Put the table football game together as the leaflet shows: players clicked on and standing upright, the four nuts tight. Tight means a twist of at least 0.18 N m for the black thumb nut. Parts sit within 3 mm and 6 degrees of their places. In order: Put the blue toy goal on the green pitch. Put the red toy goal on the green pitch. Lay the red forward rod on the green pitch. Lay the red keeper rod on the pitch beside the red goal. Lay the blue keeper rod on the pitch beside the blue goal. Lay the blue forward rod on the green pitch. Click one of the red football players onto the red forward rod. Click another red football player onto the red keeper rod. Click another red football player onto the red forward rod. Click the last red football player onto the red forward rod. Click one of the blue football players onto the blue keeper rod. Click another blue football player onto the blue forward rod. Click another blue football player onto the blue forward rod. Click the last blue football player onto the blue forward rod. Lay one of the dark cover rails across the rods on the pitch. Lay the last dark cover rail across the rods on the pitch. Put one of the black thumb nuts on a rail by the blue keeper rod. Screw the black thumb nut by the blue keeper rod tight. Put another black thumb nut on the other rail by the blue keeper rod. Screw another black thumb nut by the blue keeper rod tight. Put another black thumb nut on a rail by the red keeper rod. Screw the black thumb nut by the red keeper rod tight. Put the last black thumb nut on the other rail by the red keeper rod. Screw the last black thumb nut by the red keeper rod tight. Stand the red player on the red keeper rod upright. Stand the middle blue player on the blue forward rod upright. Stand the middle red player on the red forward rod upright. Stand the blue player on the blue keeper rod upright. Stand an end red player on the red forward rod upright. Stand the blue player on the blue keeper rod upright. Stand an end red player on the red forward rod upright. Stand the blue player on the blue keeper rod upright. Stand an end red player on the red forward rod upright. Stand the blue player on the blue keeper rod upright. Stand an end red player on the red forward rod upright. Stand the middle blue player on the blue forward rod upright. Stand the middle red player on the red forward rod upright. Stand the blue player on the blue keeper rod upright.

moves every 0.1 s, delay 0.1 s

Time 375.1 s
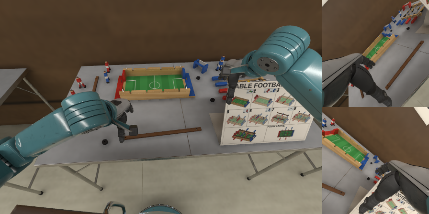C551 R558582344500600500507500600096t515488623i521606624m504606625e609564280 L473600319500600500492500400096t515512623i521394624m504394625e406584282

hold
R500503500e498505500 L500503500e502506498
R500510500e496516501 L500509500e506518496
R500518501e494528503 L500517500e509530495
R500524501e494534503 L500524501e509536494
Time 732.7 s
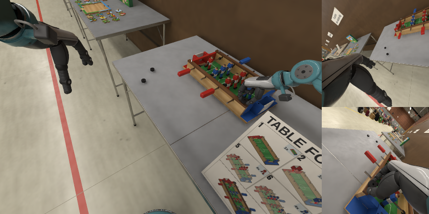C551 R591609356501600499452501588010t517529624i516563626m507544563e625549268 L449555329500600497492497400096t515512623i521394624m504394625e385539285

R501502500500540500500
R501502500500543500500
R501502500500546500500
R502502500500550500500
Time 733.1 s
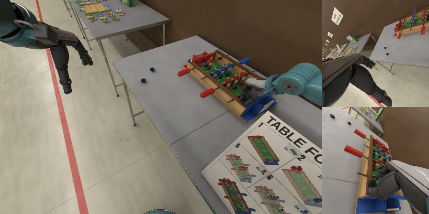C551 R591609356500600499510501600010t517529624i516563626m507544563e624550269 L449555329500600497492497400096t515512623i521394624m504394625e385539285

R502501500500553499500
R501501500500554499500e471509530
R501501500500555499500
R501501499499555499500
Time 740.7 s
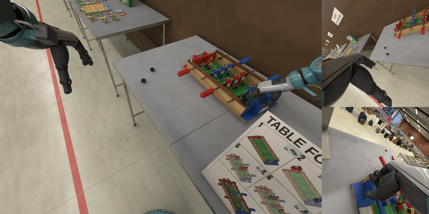C551 R602610352499600501408499539021t515521625i515570625m507544574e618552276 L449555329500600497492497400096t515512623i521394624m504394625e385539285

R494499495499500499500i500502501
R488499491498500498500
R485499493i500503501e506496494
R485500499i500504501e501497499
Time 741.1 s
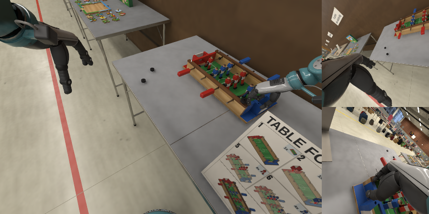C551 R598610349501600499408501539021t515521625i516569625m507544574e620551274 L449555329500600497492497400096t515512623i521394624m504394625e385539285

R486500505i500505501e497499504
R488500508i499505500
R491500512i499506500
R495499514
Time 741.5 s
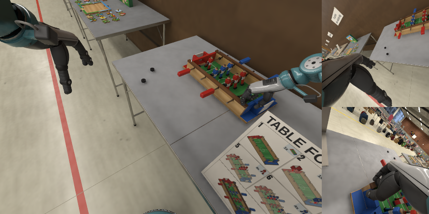C551 R593610351501600498408501539022t515521625i516571625m507544574e618551276 L449555329500600497492497400096t515512623i521394624m504394625e385539285

R501499516i498505500
R506500514
R509500510i499499500
R511500506i500498500
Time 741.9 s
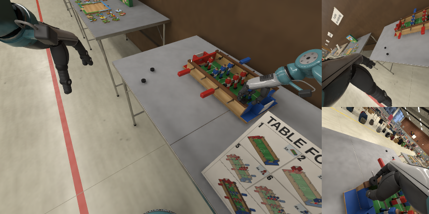C551 R595610357501600499408501539025t515521625i514577626m507544574e613551281 L449555329500600497492497400096t515512623i521394624m504394625e385539285

R512500502i500496500
R513500499
R513500495i501494500
R512500490
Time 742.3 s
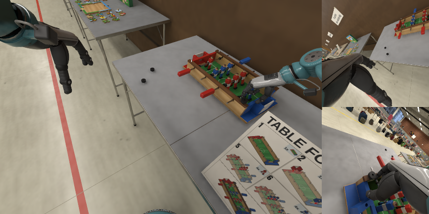C551 R600610356501600499408501539025t515521625i514577626m507544574e612551282 L449555329500600497492497400096t515512623i521394624m504394625e385539285

R509500485i501492499
R504500482i502493499
R495501484
R489501489i501500500
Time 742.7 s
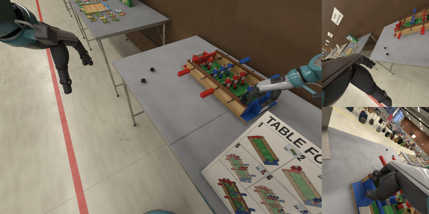C551 R601610351501600499408501539021t515521625i516569625m507544574e619551275 L449555329500600497492497400096t515512623i521394624m504394625e385539285

R485500495i500502501
R485500499i499503501
R486500504i499505501
R487501508i499507501
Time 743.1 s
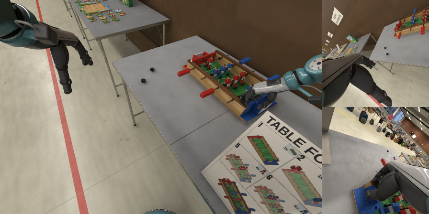C551 R595610350501600499408501539020t515521625i516568625m507544574e620551274 L449555329500600497492497400096t515512623i521394624m504394625e385539285

R490500512e491497511
R495500514i498508500
R501499516i498508500
R505500515i498503500
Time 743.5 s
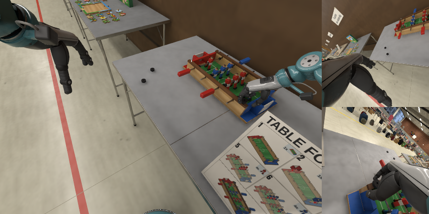C551 R594610355501600499408501539025t515521625i515577626m507544574e615551279 L449555329500600497492497400096t515512623i521394624m504394625e385539285

R509500511i499500500
R511500507i500497500
R512500502i501496500
R512500498i501495500
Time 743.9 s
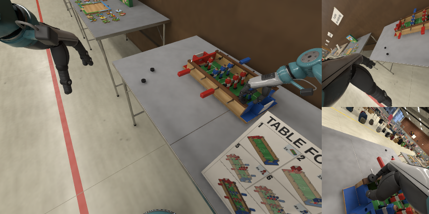C551 R597610357501600499408501539025t515521625i514577626m507544574e611551283 L449555329500600497492497400096t515512623i521394624m504394625e385539285

R513500494i501494499
R513500491i501493499
R509501486i502492499
R503501482
